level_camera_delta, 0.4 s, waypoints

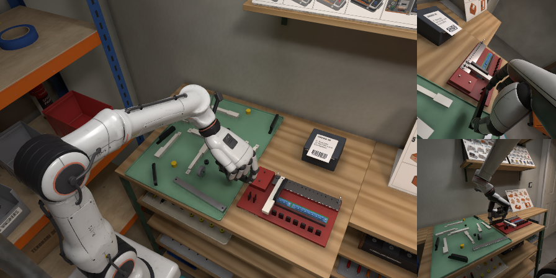R 19 816 636, -5 100 5, 84 7 -54, 55, tips 22 15 177, 21 117 178, 9 64 89, -14 60 80, -31 60 73. Base. Camera 1801, -6 71 70, 100 9 0

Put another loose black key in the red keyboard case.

R547497486499556500485t501510499i501490499m500500500r500501499l501500500 B500500500
